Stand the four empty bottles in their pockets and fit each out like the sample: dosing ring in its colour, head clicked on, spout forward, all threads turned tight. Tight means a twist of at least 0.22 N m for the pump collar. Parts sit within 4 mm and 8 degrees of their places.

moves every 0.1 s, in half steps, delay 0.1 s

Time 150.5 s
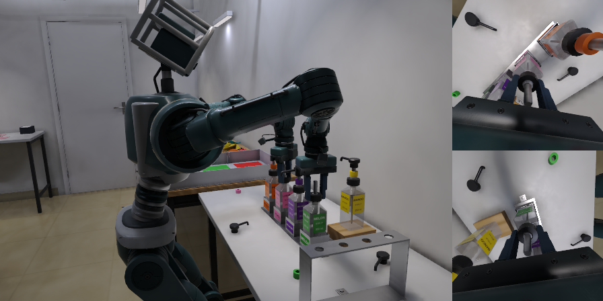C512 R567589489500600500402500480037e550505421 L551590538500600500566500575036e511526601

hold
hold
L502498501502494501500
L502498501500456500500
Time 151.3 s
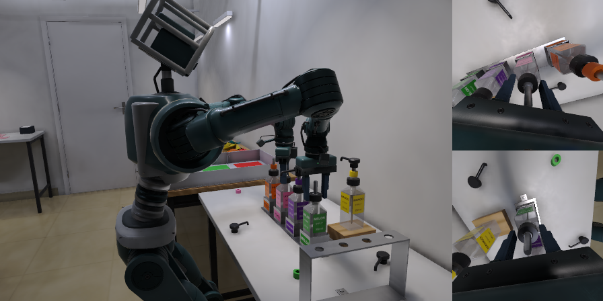C512 R567588489500600500405500468048e550506421 L551590539500600500519500598048e511526601

R500500500500380500500 L500500500498382499500
R500500500500380500500e502510496 L500500500498382499500
R500502500500380500500 L500500500498382499500
R500500500500380500500 L500500500498382499500e502492496
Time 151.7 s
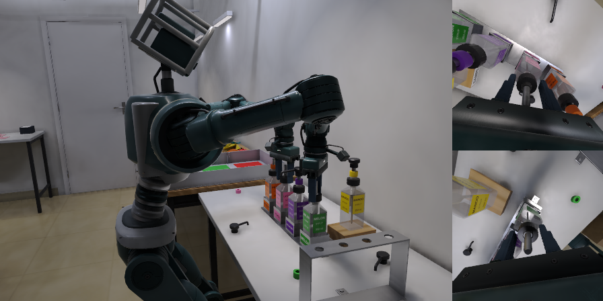C512 R567589489500600500462500408048e551509420 L551590539500600500438500578048e511525601

R500500500500380500500 L500500500498382499500
R501500498500380500500e500506496 L500500500498382499500
R501500498500380500500 L500500500498382499500
R500500500500380500500 L500500500498382499500
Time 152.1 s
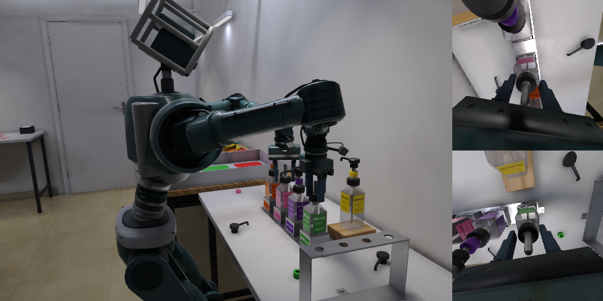C512 R567589489500600500547500412048e551511419 L551590539500600500400500503048e511524601

R500502500500380500500 L500500500498382499500e502492496
R500500500500380500500 L500500500498382499500
R500500500500380500500 L500500500498384499500
R500500500500380500500e501508498 L500500500498384499500
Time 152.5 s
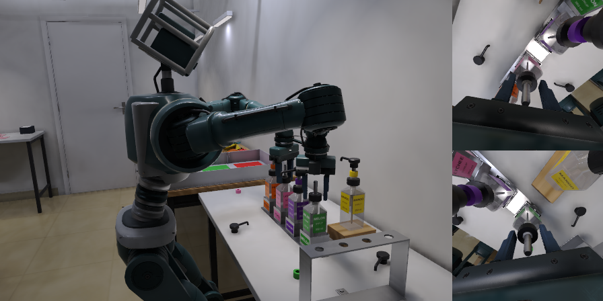C512 R567589489500600500598500479048e551513418 L551590539500600500432500426048e511523601

R500500500500380500500 L500500500498382499500
R500500500500380500500 L500500500498382499500
R500502500499382502500e500504500 L500500500498384499500e501490498
R500500500499380502500 L500500500500382500500
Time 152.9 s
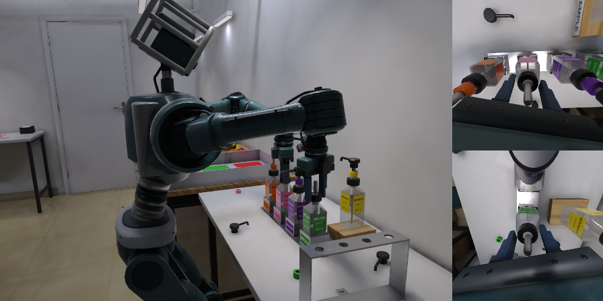C512 R567589489500600500578500562048e552516417 L551590539501600500511500401048e511523601

R500500500500380500500 L500500500500386500500
R500500500500380500500 L501500498498424499500
R500500500500380500500e500500500 L500500500498470499500
R500500500500380500500
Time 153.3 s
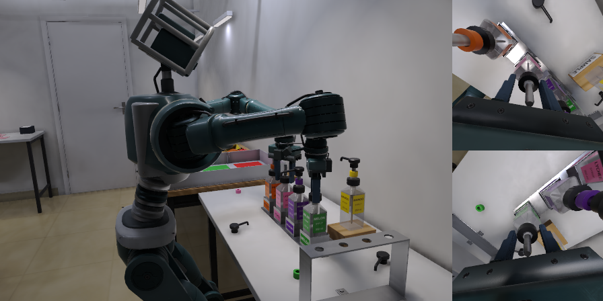C512 R567589489500600500503500600048e552517417 L551590539500600500576500435048e511522600

R500500500500384500500
R501500498500422500500
hold
hold
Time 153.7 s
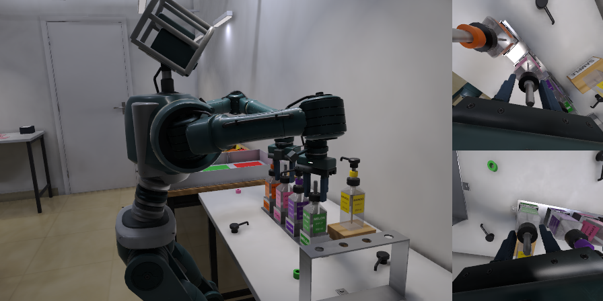C512 R567589489500600500433500574048e552518416 L551590539500600500577500436048e511522601

R499500502500500500500
hold
R500500500500500500460 L501500498500500500460
R500500500500500500460 L501500498500500500460
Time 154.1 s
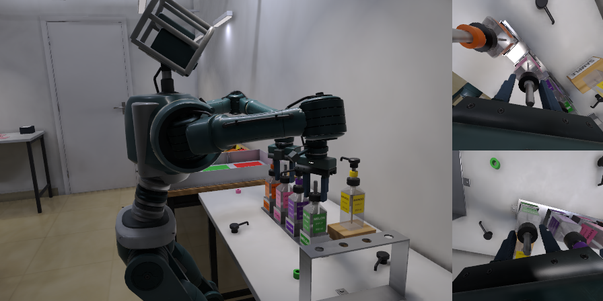C512 R567589489500600500431500573048e552518417 L551590539500600500577500436048e511522601

R500500500500500500460 L500500500500500500460
R500500500500500500463 L499500502500500500490
R500500500500506500500 L500500500500500500490
R500500500500544500500 L500500500500500500490
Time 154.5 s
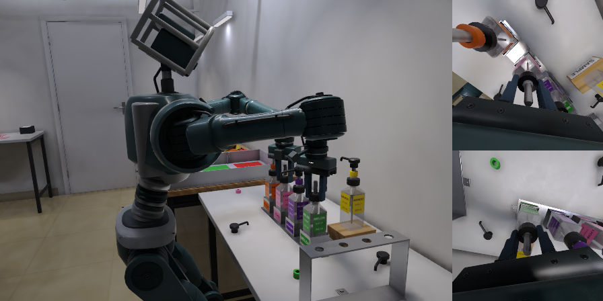C512 R567589489500600500431500573037e552518416 L551590539500600500577500436037e511522601

R500502500500590500500e500490504
R500502500500614500500
R500502500500618500500 L500500500500504500500
R500502500500620500500 L500500500502544501500
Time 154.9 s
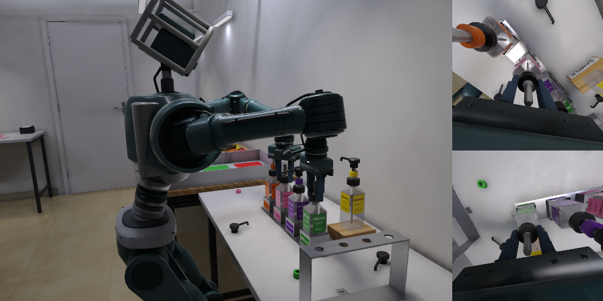C512 R567589489500600500478500598036e552517417 L551590539500600500577500436036e511522600

R500502500500620500500e499492502 L500502500502590501500
R500502500500620500500 L500502500502616501500
R499502502500620500500 L499502502502620501500
R499502502500620500500 L499502502502622501500
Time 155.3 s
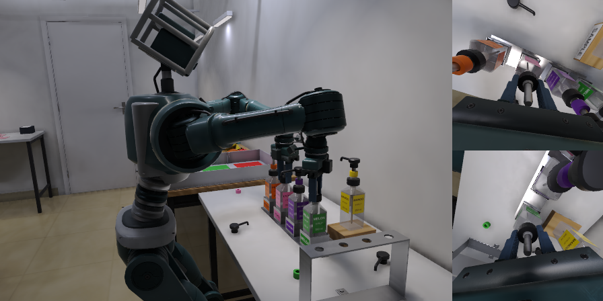C512 R567589489500600500561500579036e552515417 L551590538500600500533500406036e511523601

R499502502500620500500e499490502 L500502500502620501500
R500502500503620499500 L500502500502622501500
R500502500503620499500 L500502500502622501500
R501502503500620500500e498488504 L500502500502622501500e503498499
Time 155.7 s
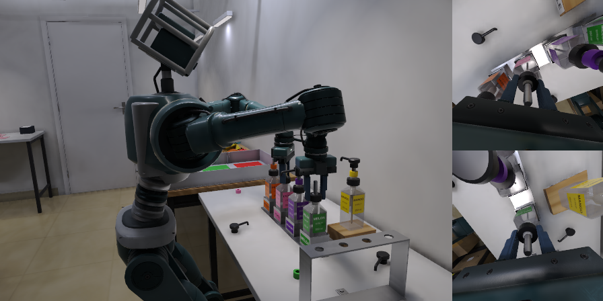C512 R567589489500600500600500504036e551514418 L551590539500600500448500415036e511524601

R501502503500620500500 L500502500502620501500
R501502503500620500500 L500502500502620501500
R500502500503620499500 L500502500502622501500
R500502500503620499500e497490501 L500502500502622501500
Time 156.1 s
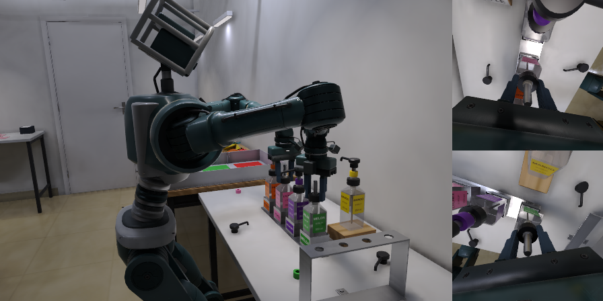C512 R567589489500600499567500426036e551512419 L551590538500600500401500486036e511524601

R502502501501622498500 L499502502502622501500
R501502503500620500500 L499502502502620501500
R501502503500618500500 L500502500502616501500
R500502500500618500500e498488504 L500502500502578501500
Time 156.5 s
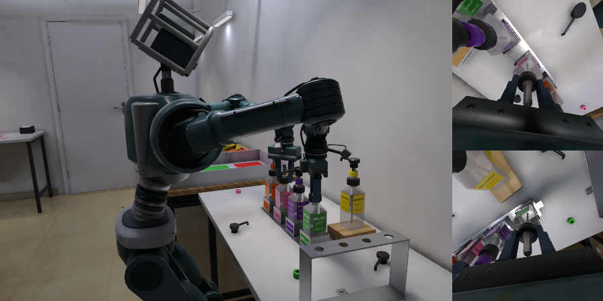C512 R567589489500600500485500401036e551510419 L551590539500600500427500568036e511525601

R500502500501620498500
R499502502501620498500e497484505 L500502500500506500500
R501502503500616500500
R502502501500576500500
